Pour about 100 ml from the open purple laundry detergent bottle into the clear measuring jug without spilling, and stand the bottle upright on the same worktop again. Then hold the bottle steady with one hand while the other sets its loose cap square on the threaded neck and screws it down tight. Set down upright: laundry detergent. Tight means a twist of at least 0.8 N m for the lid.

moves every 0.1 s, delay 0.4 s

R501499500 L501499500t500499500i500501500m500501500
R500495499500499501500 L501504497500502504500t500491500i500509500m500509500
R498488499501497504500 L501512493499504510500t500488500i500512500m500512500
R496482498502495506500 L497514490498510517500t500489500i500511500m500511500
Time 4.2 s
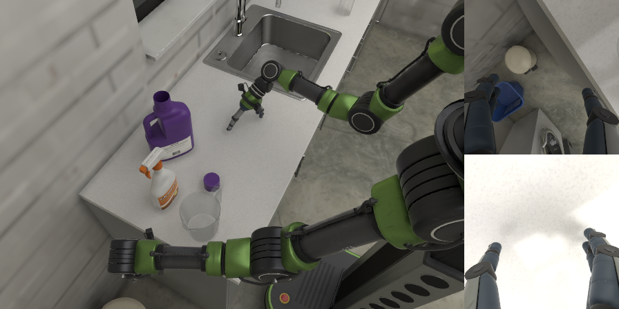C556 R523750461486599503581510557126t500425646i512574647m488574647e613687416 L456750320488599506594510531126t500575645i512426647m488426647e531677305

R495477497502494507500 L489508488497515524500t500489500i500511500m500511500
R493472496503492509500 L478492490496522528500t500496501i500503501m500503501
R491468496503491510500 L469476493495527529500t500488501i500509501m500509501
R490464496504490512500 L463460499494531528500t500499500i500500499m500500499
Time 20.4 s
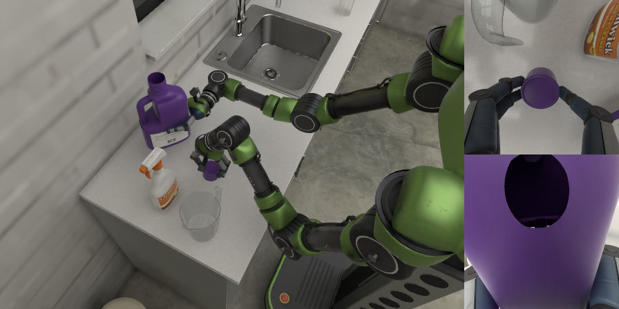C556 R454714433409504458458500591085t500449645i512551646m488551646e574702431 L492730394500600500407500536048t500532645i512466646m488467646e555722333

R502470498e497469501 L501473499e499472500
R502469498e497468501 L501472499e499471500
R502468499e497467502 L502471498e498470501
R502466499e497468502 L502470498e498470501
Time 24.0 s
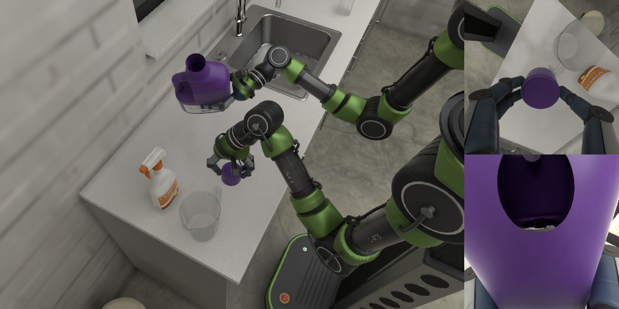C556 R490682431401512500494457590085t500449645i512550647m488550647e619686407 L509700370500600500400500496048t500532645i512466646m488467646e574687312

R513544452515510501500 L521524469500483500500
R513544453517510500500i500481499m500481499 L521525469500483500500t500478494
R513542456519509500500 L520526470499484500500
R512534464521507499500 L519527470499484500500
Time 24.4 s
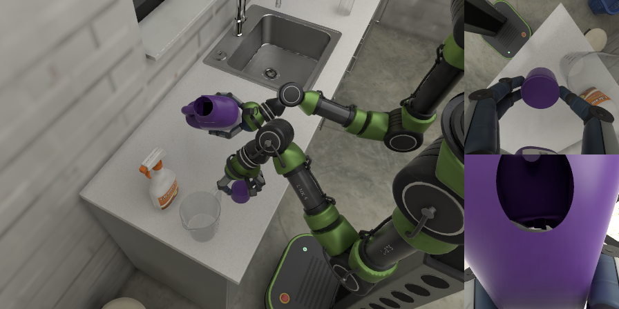C556 R496696417402510516507442581085t500448645i512550647m488549647e636688399 L516707360500600500403500477048t500532645i512466646m488467646e581688302

R511524475523505498500 L519528470500484500500
R509510490523503497500 L518530470500483500500
R507499502524502495500 L518531470500483500500
R506491508523501495500 L517531472500484500500
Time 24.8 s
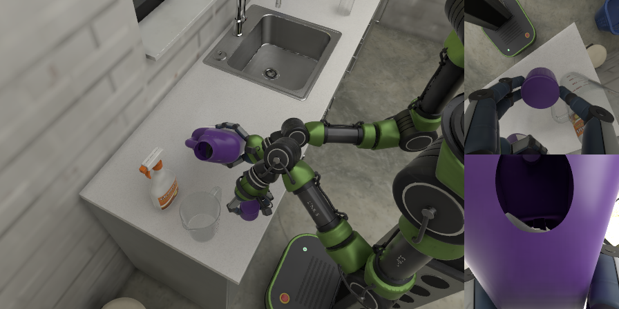C556 R500712403404507529516429568085t500447645i512549647m488549647e642687400 L522715350500600500408500460049t500532645i512466646m488467646e589687293

R505489510521500494500 L516530474500485500500
R504488509518500495500 L514527477500487501500
R504489507516500495500 L512524480499488501500
R503490505513500496500 L510520483499490500500
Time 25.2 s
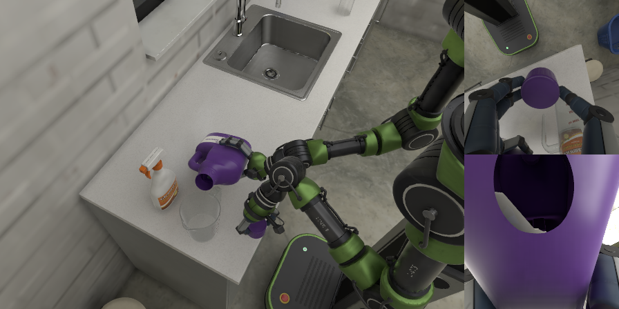C556 R502719397406502534516414549085t500447644i512548647m488548647e642687401 L527725341500600500417500444049t500532645i512466646m488467646e595685285

R503491503509501497500 L508516486500492500500
R502493502506501499500i500483499m500483499 L506510491
L504505495
hold
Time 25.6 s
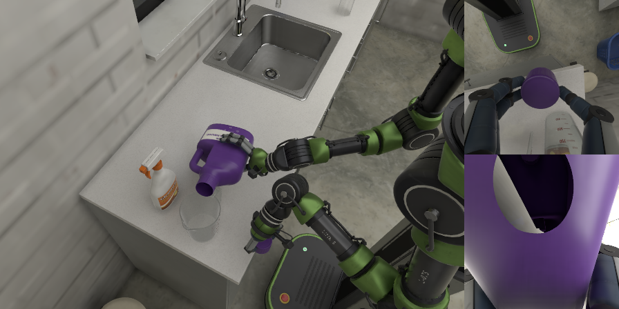C556 R503717400406501534510405530085t500446644i512548647m488548647e642687401 L531734333500600500427500431049t500532645i512466646m488467646e601683280

hold
hold
hold
hold
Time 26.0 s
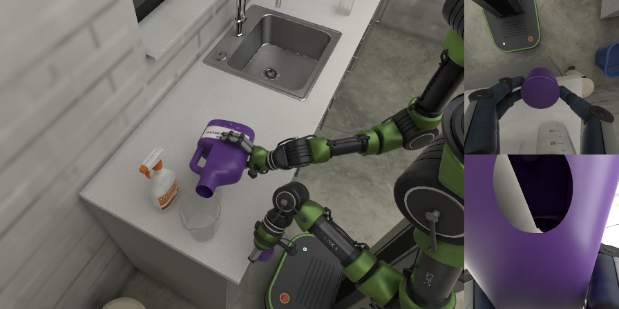C556 R504715401406501535507403522085t500446644i512548647m488548647e642687401 L533739329500600500432500427049t500532645i512466646m488467646e603682278

hold
R502496500
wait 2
R501494500502500499500
R501492500503500499500
R500490501505500499500
R500490501505500499500
R500490501506500499500
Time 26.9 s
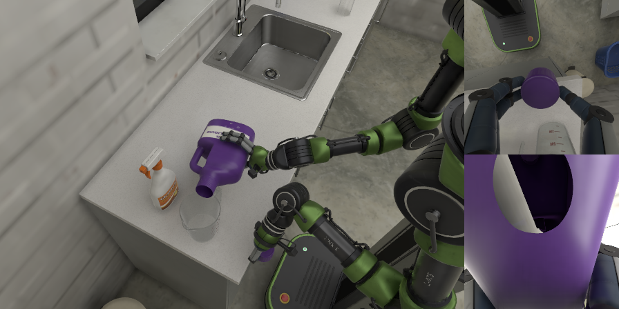C556 R504715402406501535507403521085t500446644i512548647m488548647e642687401 L533739329500600500432500427049t500532645i512466646m488467646e603682278

R500490500505500499500
R500491500505500499500
R500492500504500499500t500531497i500481498m500481498
hold
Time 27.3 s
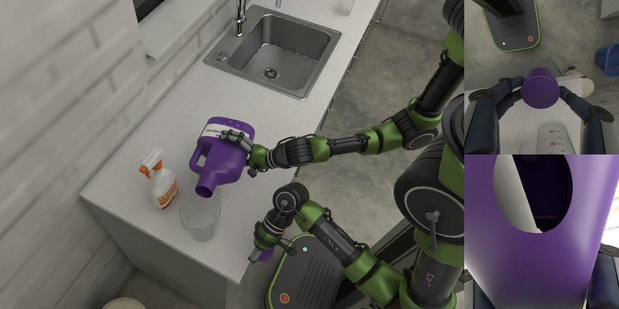C556 R503713402406501535505401516085t500446644i512548647m488548647e641687401 L533739329500600500432500427049t500532645i512466646m488467646e603682278

hold
hold
hold
hold
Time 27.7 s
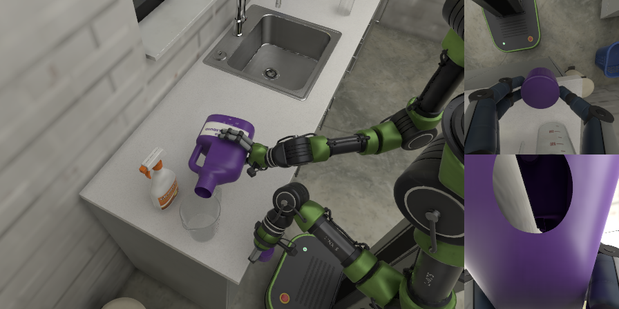C556 R503712402406500535504401512085t500446644i512548647m488548647e641687401 L533739329500600500432500427049t500532645i512466646m488467646e603682278

hold
hold
hold
hold
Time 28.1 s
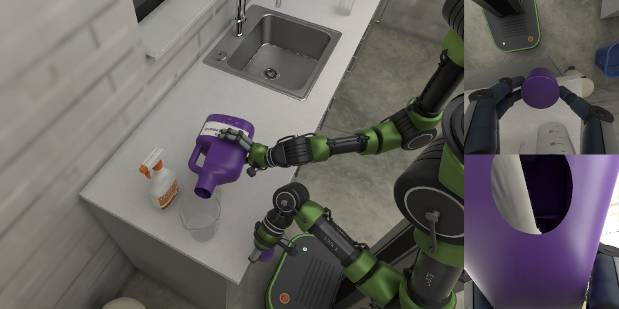C556 R503711402406500535504401511085t500446644i512547647m488547647e640687401 L533739329500600500432500427049t500532645i512466646m488467646e603682278

hold
hold
hold
hold
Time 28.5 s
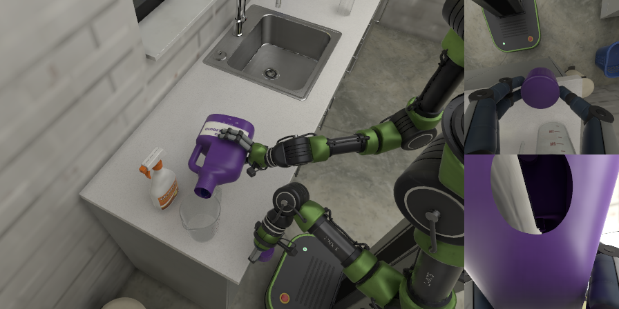C556 R503711402406500535504401511085t500446644i512547647m488547647e640687401 L533739329500600500432500427049t500532645i512466646m488467646e603682278

hold
hold
hold
hold
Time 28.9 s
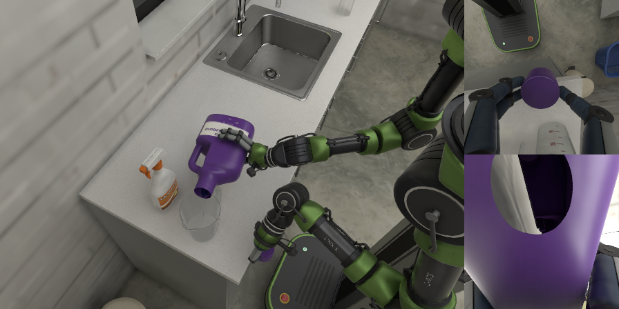C556 R503711402406500535504401511085t500446644i512547647m488547647e640687401 L533739329500600500432500427049t500532645i512466646m488467646e603682278

hold
R502494500501500500500
R502493500502500500500
hold
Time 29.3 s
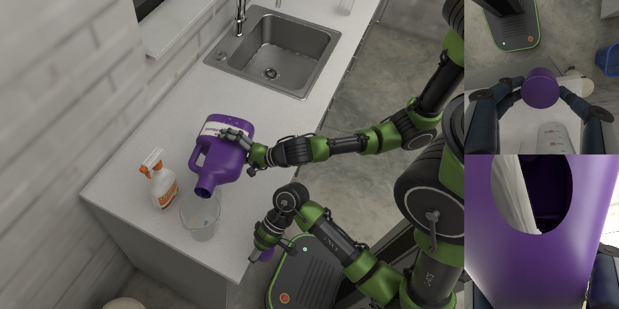C556 R503711402406500535504401511085t500446644i512547647m488547647e640687401 L533739329500600500432500427049t500532645i512466646m488467646e603682278

hold
hold
hold
hold
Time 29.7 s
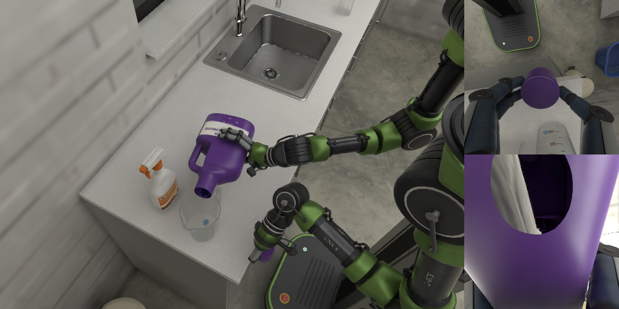C556 R503711402406500535503401510085t500446644i512547647m488547647e640687401 L533739329500600500432500427049t500532645i512466646m488467646e603682278

hold
hold
hold
hold
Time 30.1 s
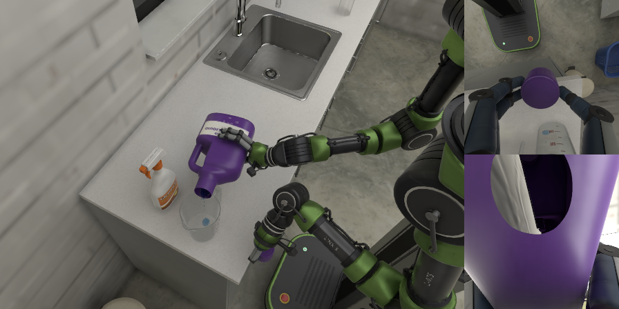C556 R503710402406500535503400509085t500446644i512547647m488547647e640687401 L533739329500600500432500427049t500532645i512466646m488467646e603682278

hold
hold
hold
hold
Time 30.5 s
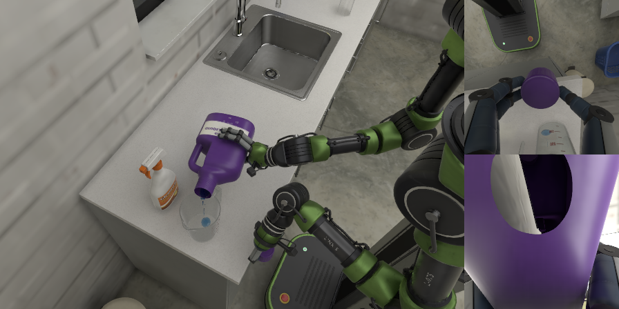C556 R503710402406500535503400509085t500446644i512547647m488547647e640687401 L533739329500600500432500427049t500532645i512466646m488467646e603682278

hold
hold
hold
hold
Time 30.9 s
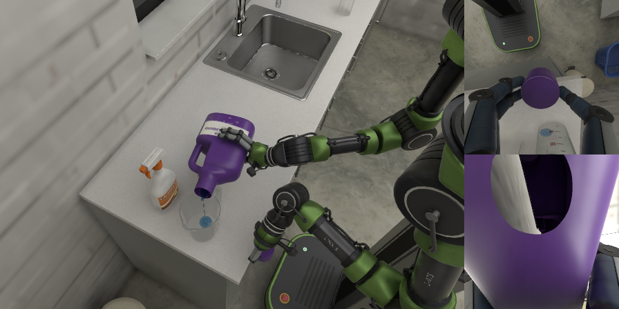C556 R503710402406500535503400509085t500446644i512547647m488547647e640687401 L533739329500600500432500427049t500532645i512466646m488467646e603682278

hold
R501495499501500500500
hold
R501494499
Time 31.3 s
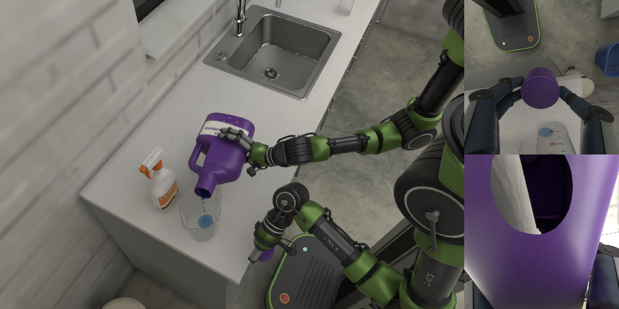C556 R503710402406500535503400509085t500446644i512547647m488547647e640687401 L533739329500600500432500427049t500532645i512466646m488467646e603682278

R502495499501500500500
hold
hold
hold
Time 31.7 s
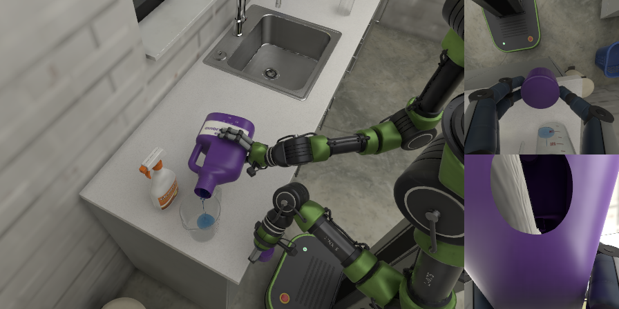C556 R503710402406500535503400508085t500446644i512547647m488547647e640687401 L533739329500600500432500427049t500532645i512466646m488467646e603682278

R501497500 Lt500479495m500520495
hold
hold
hold
